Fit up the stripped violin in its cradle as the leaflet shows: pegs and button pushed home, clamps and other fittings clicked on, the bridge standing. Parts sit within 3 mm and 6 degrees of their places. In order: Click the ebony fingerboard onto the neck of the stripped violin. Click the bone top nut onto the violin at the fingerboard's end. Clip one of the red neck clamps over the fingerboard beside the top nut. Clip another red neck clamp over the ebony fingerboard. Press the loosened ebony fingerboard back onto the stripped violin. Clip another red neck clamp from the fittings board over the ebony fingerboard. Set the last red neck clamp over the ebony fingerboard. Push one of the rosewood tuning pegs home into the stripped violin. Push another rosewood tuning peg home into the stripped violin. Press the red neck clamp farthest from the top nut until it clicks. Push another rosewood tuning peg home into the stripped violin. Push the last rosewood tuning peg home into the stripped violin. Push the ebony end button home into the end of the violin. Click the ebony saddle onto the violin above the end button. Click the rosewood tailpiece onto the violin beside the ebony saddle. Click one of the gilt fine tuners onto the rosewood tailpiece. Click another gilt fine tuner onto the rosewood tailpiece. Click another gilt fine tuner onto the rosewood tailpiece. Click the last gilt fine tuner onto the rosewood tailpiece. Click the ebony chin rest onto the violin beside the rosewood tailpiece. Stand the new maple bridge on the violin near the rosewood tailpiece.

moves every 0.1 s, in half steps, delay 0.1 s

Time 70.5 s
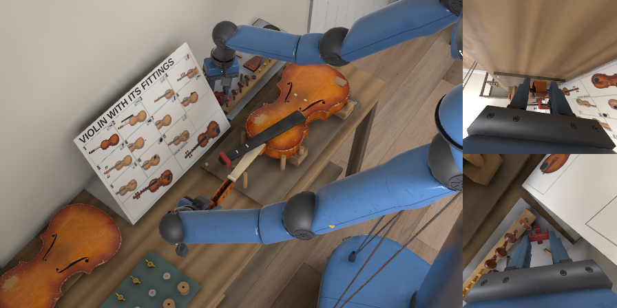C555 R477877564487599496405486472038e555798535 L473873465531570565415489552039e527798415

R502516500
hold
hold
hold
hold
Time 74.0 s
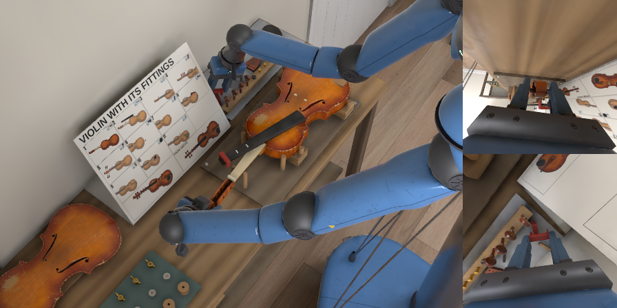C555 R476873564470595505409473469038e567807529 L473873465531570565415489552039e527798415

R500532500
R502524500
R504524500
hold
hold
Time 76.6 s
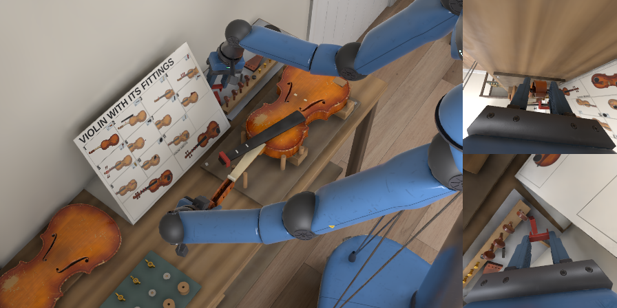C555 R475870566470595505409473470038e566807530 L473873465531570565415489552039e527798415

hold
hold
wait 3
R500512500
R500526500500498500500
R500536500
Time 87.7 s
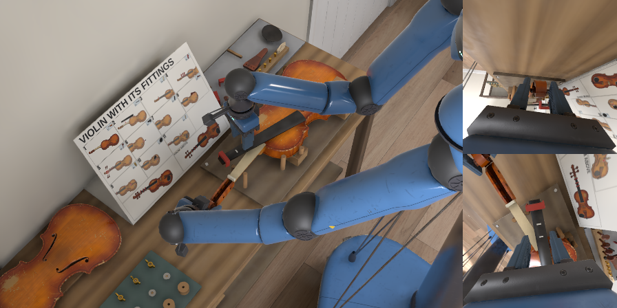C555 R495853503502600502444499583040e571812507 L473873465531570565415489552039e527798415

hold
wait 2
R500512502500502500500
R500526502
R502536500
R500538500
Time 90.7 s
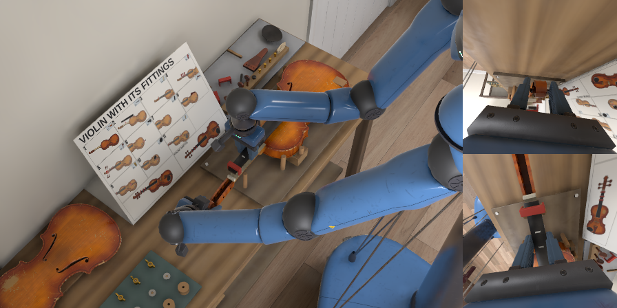C555 R498860498508599510421500561028e572813504 L473873465531570565415489552039e527798415

R500498500
hold
hold
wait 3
R500506500
R500514498
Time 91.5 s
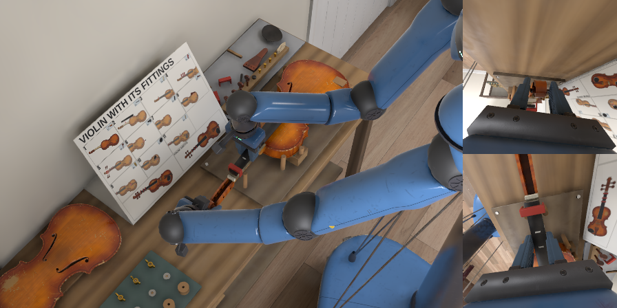C555 R499861498508599510421500561028e572813504 L473873465531570565415489552039e527798415

R500516498502502498500
R500516500
R500514500500500500500
R502514500
R500514500 L502498500
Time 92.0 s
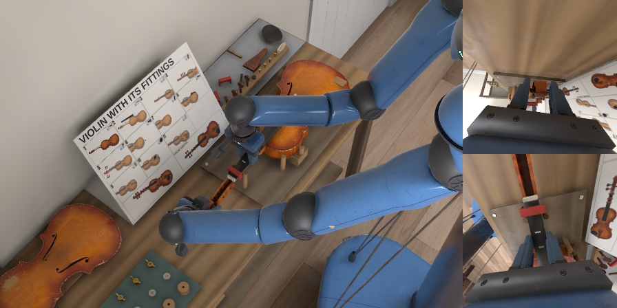C555 R498865497509599511421500561028e572813504 L473873465531570565415489552039e527798415

R500520500 L502496500
hold
R500516500
hold
hold
R500510500
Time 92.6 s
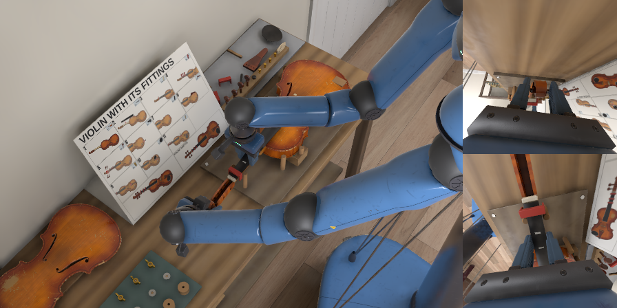C555 R498865497509599511421500561028e572813503 L473873465530570564415489552039e527798415

R500506500 L500498502
R500500500
R500496500 L502500500
R500494500
hold
hold
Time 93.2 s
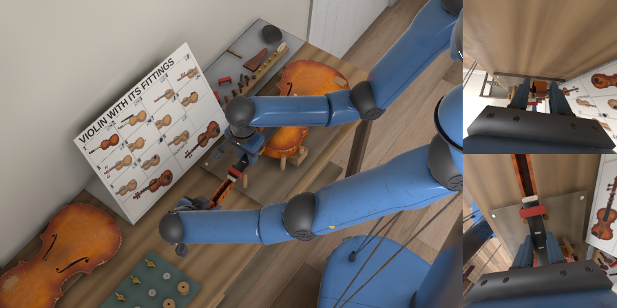C555 R498865497509599510421500561028e572813504 L473873465531570565415490552039e527798415

L502500500
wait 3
R500498500
R500498500500500500510
R500498500500500500506
hold
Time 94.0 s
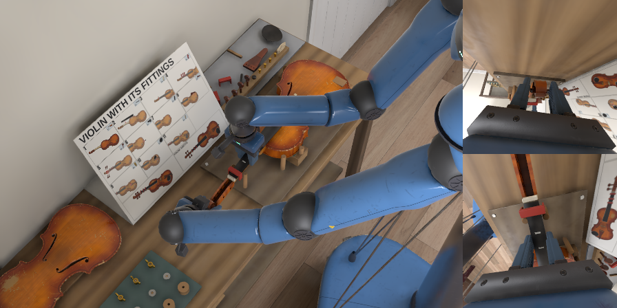C555 R498865497509599510421501561028e572813504 L473872465531570565415490552039e527798415

hold
hold
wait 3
R504500500
hold
hold
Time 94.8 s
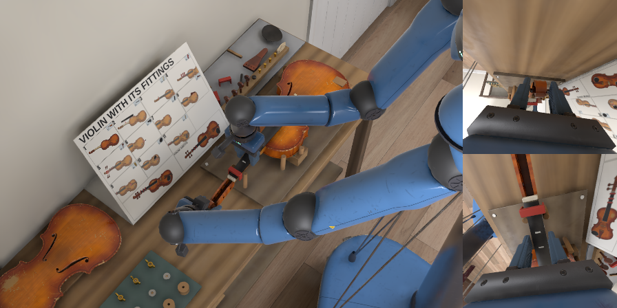C555 R499865497509599510421501561034e572813504 L473873465531570565415489552039e527798415

R500500500
hold
R500496500
R500480500
R498462506500498502517
R493460540500486504500
R488466576502474504500
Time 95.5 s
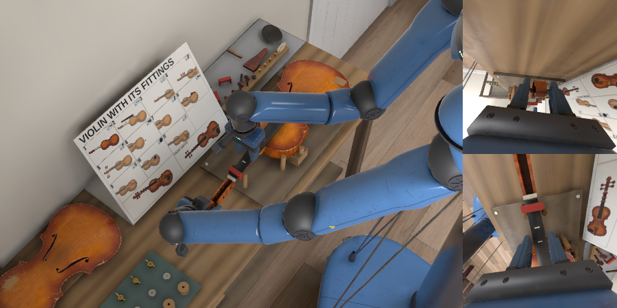C555 R498860499507599510420500560034e572813504 L473873465531570565415489552039e527798415

R482480598502468500500
R478492606502464496500
R478502608502464496500
R478506608504464498500
R480508606504462500500
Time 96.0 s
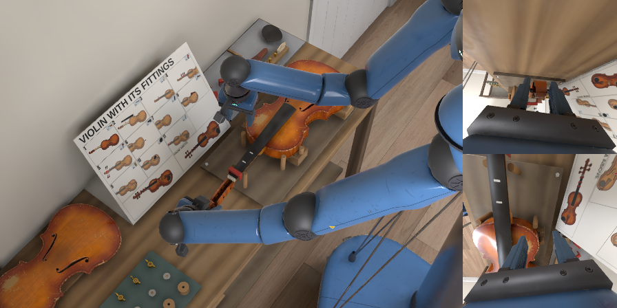C555 R493857527504599513405500532051e569812512 L473873465531570565415489552039e527798415

R480510606502462500500
R480510606502464500500
R480510606502464500500
R480514604504464502500
R480522602504464502500
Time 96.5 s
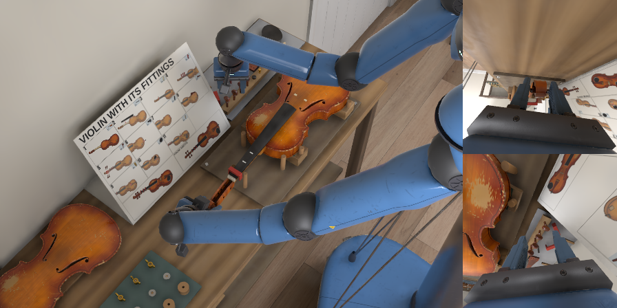C555 R487860556499599516400500497051e564808523 L473873465531570565415489552039e527798415

R480534598502466500500
R482544590502470500500
R489544562502478500500
R495536532502488502500
R496520510
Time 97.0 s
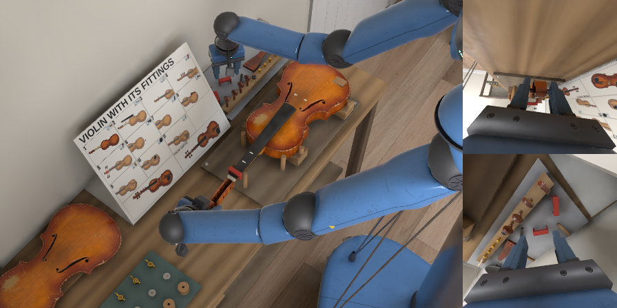C555 R483870579495599516404500471051e557800535 L473873465531570565415489552039e527798415

hold
R500498498500500500500
hold
hold
hold
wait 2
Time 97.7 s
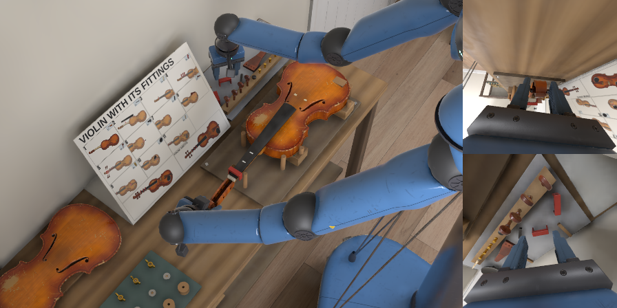C555 R483872579495598517405500470051e557799536 L473873465531570565415489552039e527798415

hold
hold
R498500500
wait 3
R500512498
R500526498500498500500
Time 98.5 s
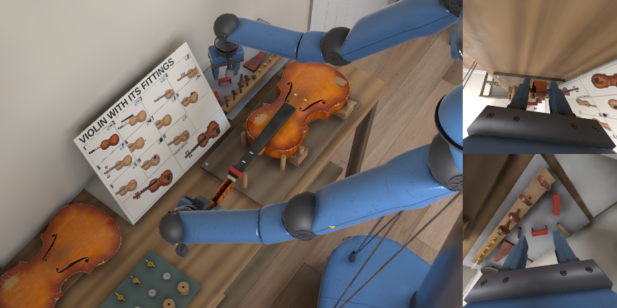C555 R482872579495598517405500470051e556799536 L473873465531570565415489552039e527798415

R500536500
R500538500500498500500
R500532500
R500522500
R500510500
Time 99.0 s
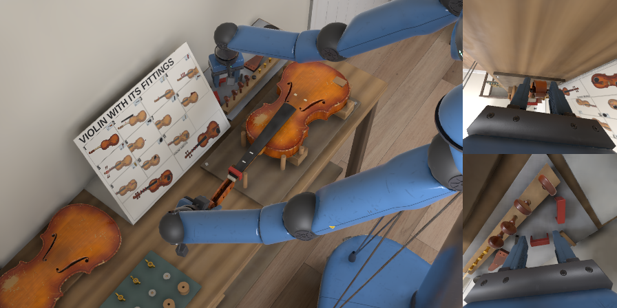C555 R482881579495598516405500469051e553796537 L473873465531570565415489552039e527798415

hold
hold
R500500500500500500460
R500500500500500500460
R500498500500500500460
hold
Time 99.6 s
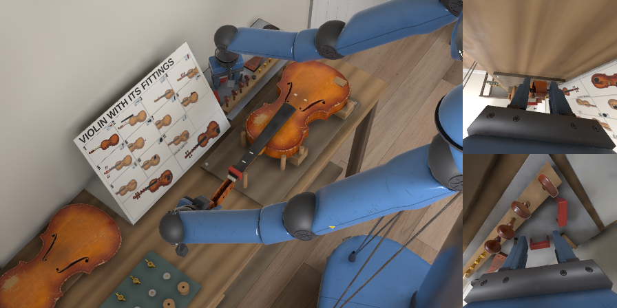C555 R482882579495598517405500469051e553795537 L473873465531570565415489552039e527798415

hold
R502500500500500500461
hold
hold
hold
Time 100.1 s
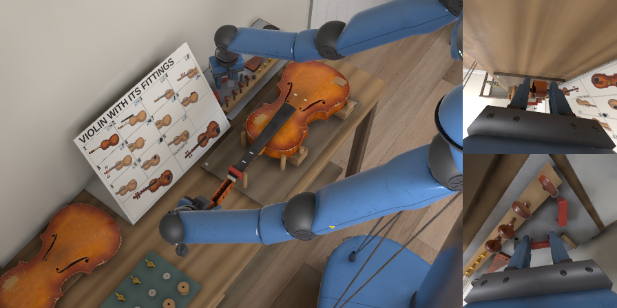C555 R482882579495598517405500469038e553795537 L473873465531570565415489552039e527798415

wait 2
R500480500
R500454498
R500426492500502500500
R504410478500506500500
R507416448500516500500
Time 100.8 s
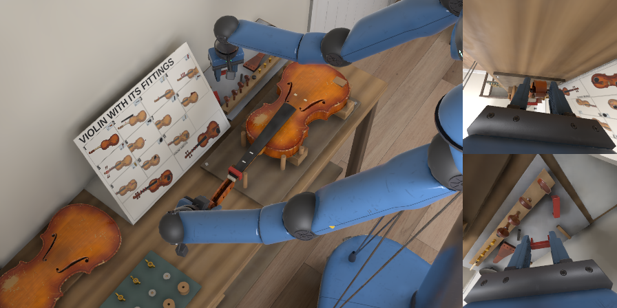C555 R482870578494598517405500470038e557799535 L473873465531570565415489552039e527798415

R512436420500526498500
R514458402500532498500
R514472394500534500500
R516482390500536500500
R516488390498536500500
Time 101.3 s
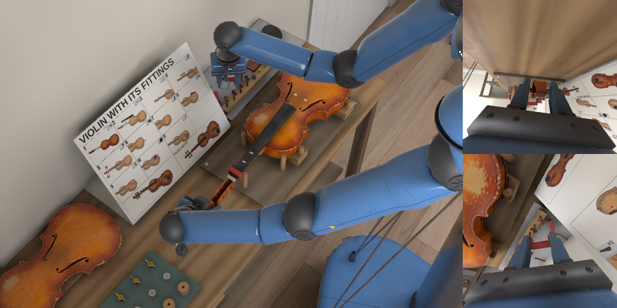C555 R486856554499598518400499496039e563807524 L473873465531570565415489552039e527798415

R516492390498536498500
R514492390500536498500
R514490390500534500500
R516490390498534502500
R516494390498534504500
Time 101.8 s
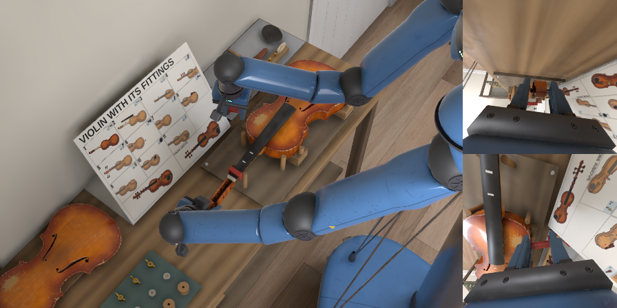C555 R490854524505598518404499529038e566810512 L473873465531570565415489552039e527798415

R516498392498536506500
R516506394498536504500
R514512400498532498500
R508520426498522494500
R505524460500514494500
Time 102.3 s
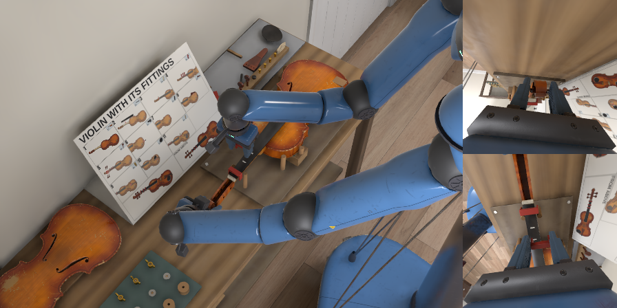C555 R494855495508599515418498557038e567810502 L473873465531570565415489552039e527798415

R502516484
hold
hold
hold
hold
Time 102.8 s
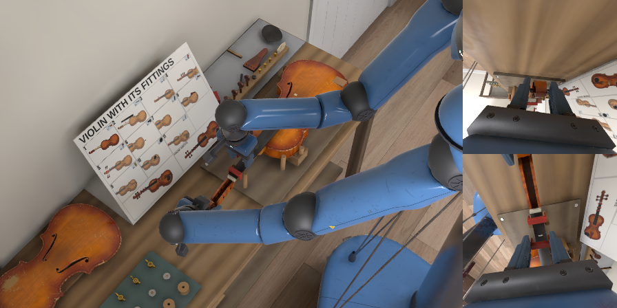C555 R494858492511598515420500560038e566809500 L473873465531570565415489552039e527798415

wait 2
R502506502498498502500
R502514504
R500520502
R500522500
R500520500
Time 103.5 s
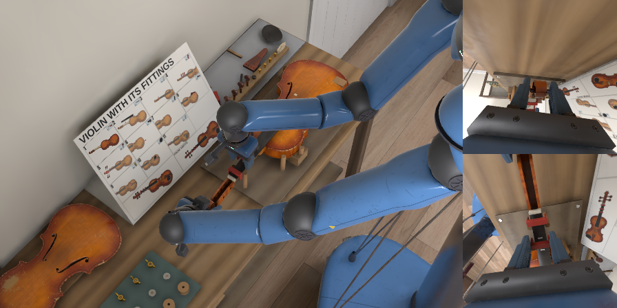C555 R494861492510599514420500560038e567810500 L473873465531570565415489552039e527798415

R500516500
R500514500
R500514500
R500514500 L502498500
R500518500 L502496500
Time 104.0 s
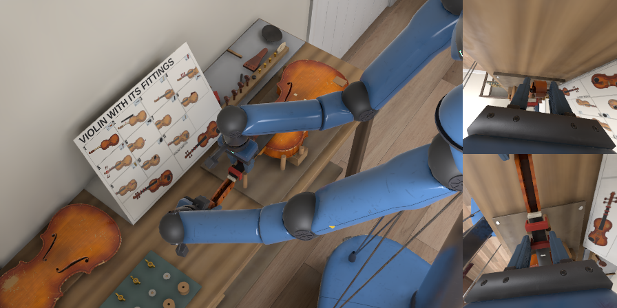C555 R494865492510598514420500560038e567810500 L473873465531570565415489552039e527798415

L502494500
R500518500498500502500
L500492502
hold
hold
hold
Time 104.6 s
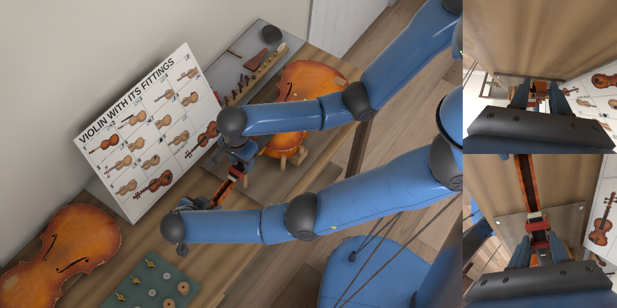C555 R495865492510598514420500560038e566809500 L473873465530570564415489552039e528799415

R500514500 L500496502
R500508500 L500498502
R500500500 L500498500
R500496500 L500498500
R500494500
hold
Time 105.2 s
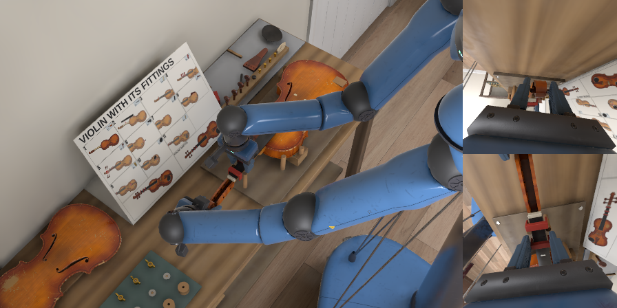C555 R494865492510599514420500560038e567810500 L473873465531570565415489552039e527798415

hold
R500498500
R500500500500500500510
R500500500500500502506
hold
hold
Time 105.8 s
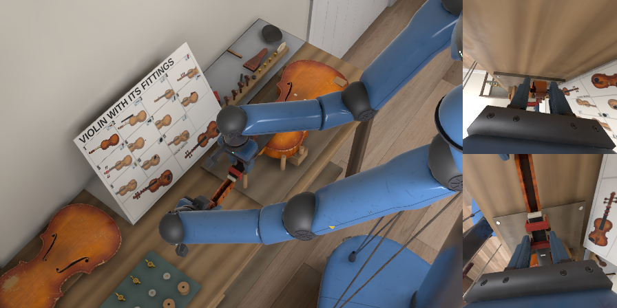C555 R494865492510599514420500560044e567810500 L473873465531570565415489552039e527798415

hold
hold
hold
hold
R500480500
R504462506500498500500
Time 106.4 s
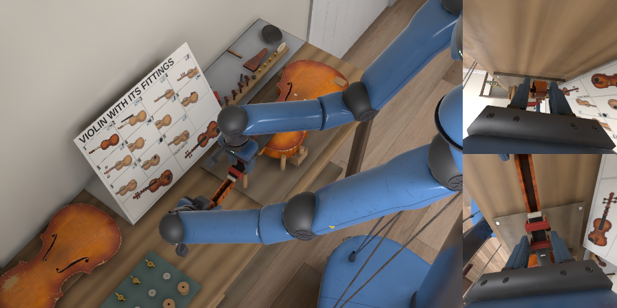C555 R494865492509599514420499560044e567810500 L473873465531570565415489552039e527798415

R515458538498488504500
R526468573496478508480
R522480596496472506500
R512490604496468504500
R500498606496464502500
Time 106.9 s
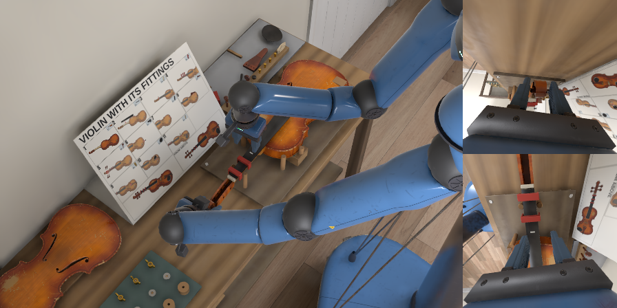C555 R498856506503599512412497548044e574814506 L473873465531570565415489552039e527798415

R488504604496464504500
R480506602496464506500
R476508601494462506500
R472510599494462506500
R468514597496464506500
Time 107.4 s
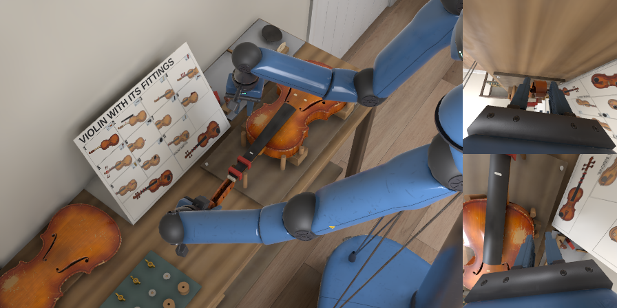C555 R495857534496600507401495515024e575814516 L473873465531570565415489552039e527798415

R460516593496464508500
R452520587496464508500
R442528577496466506500
R435534563496470506500
R451534541498478504500
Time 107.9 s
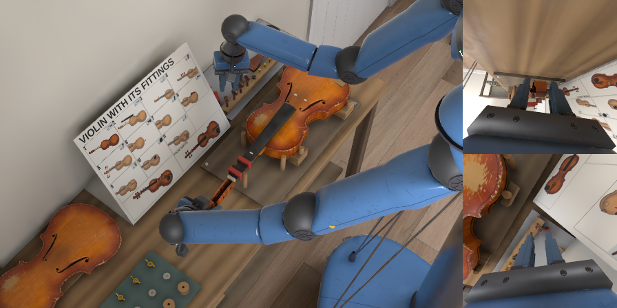C555 R483863559489599499402489482024e563806529 L473873465531570565415489552039e527798415

R470532521498488502500
R486520506500494502500
hold
hold
hold
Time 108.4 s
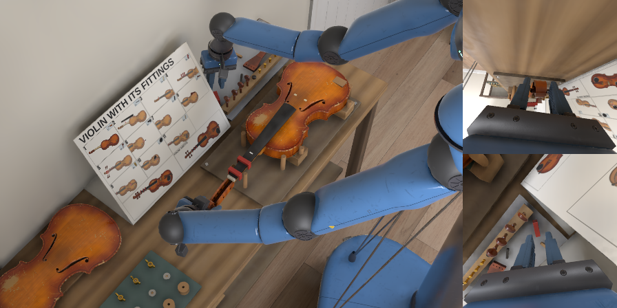C555 R475869565487599496405486471024e555798535 L473873465531570565415489552039e527798415

hold
hold
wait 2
R500514500
R500528500
R500536498500502500500
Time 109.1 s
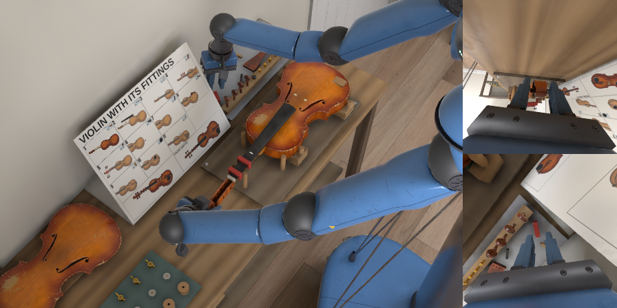C555 R475871565487599496405486471024e555797535 L473873465531570565415489552039e527798415

R502540498
R502534500
R500522500
R500510500
hold
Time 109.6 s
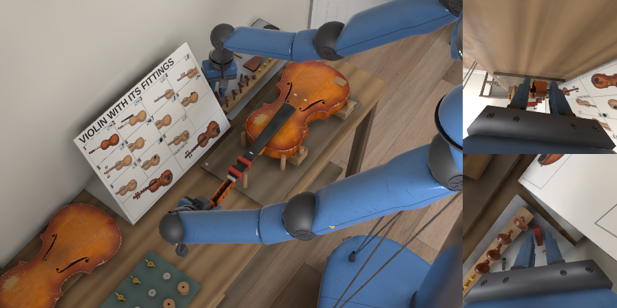C555 R475880565487599496405486472024e552794536 L473873465531570565415489552039e527798415

hold
R500498500500500500476
hold
hold
hold
hold
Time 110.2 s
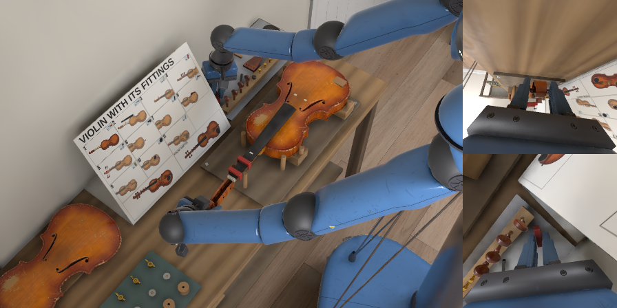C555 R475880565487599496405486472012e552794536 L473873465531570565415489552039e527798415

hold
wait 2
R500480500
R500454500
R502424500
R502402496
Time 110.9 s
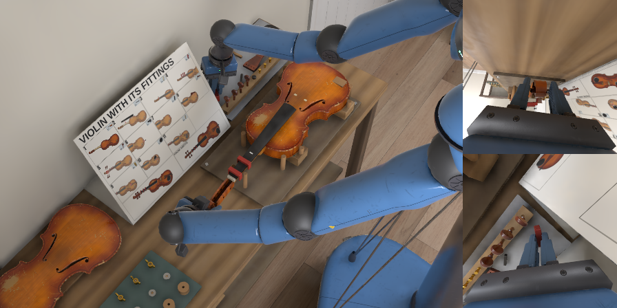C555 R475873565487599496405486472011e554796535 L473873465531570565415489552039e527798415

R509404476500494498500
R519418452500486496500
R528440425502478496500
R536462407502474494500
R540478397504472492500
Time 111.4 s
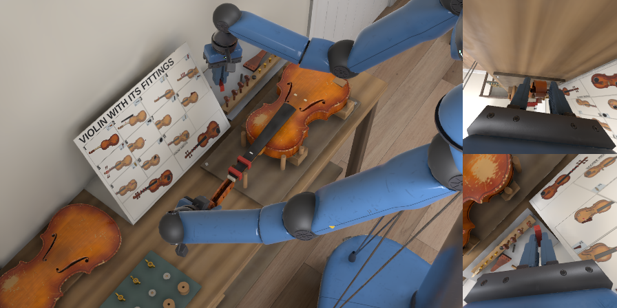C555 R480852553488599496409488461011e560804529 L473873465531570565415489552039e527798415

R540486397504470494500
R538490397504470496500
R538494397504470496500
R540500397504470498500
R540504397502470500500
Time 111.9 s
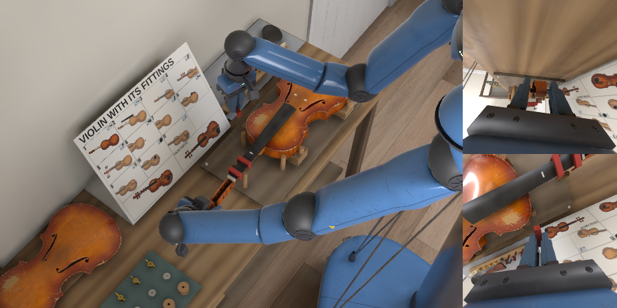C555 R490848525493600498423494437011e569811516 L473873465531570565415489552039e527798415

R538512399502472498500
R534520405502474492500
R525528433502482490500
R515528464502490490500
R508518486
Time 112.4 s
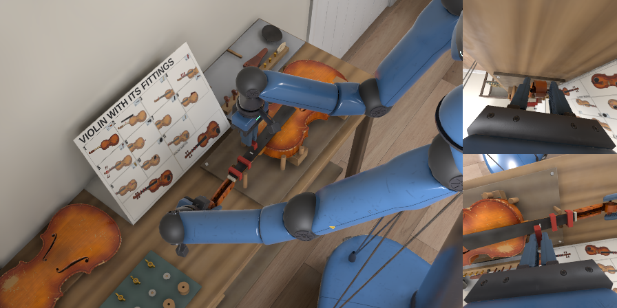C555 R499853502499600500438499421011e577815507 L473873465531570565415489552039e527798415

hold
R500502500
R500500500
hold
hold
hold
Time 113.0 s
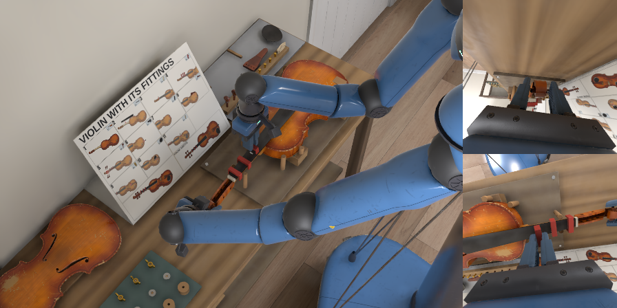C555 R500855501500600500439500421011e577815507 L473873465531570565415489552039e527798415

hold
R500502500496498510500
R498506500494496520500
R500514500494498520500
R500520500496498516500
R500524500
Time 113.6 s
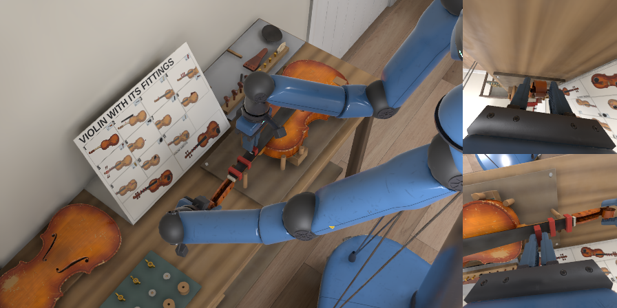C555 R500856501490599497441491420011e583817508 L473873465531570565415489552039e527798415

R500522500500500504500
R500528500
R500534500
R502538502
R504542502 L500496502
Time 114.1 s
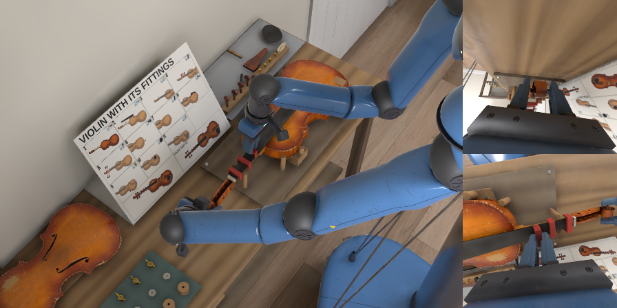C555 R499859500485599496442488420012e585818508 L473873465531570565415489552039e526798415

hold
L500494500
hold
hold
hold
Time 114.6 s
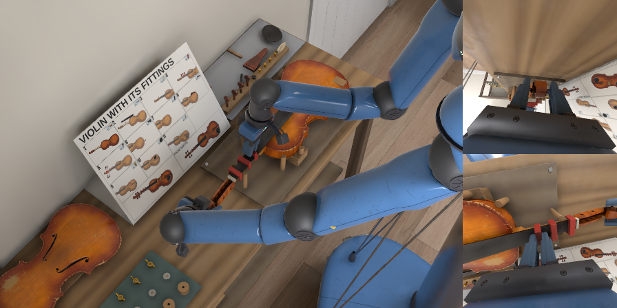C555 R499862501484599496442488420011e587818508 L473872465530570564415489552039e527799415

R504512502 L500498502
R504508502 L500500502
R504502502
R504496500
R504496500
hold
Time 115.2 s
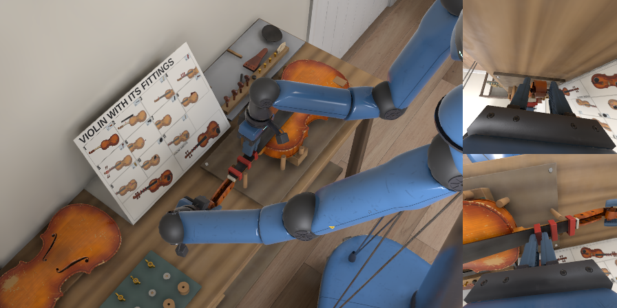C555 R499861501485599496442488420011e587818508 L473873465531570565415489552039e527798415

hold
hold
R502496500
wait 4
R500498498
R500500498498500498510 L502500500500500500524
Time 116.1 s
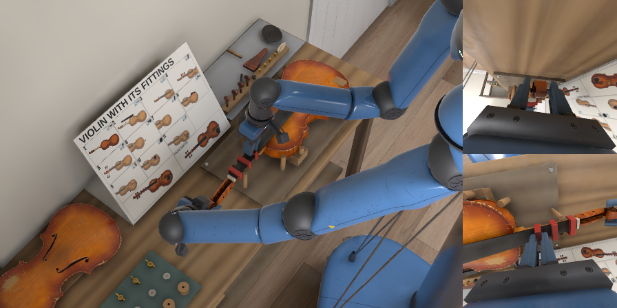C555 R499861501485599497442488420011e587818508 L473872465531570565415490552039e527798415

R500500498498500498506
L502500500
hold
hold
hold
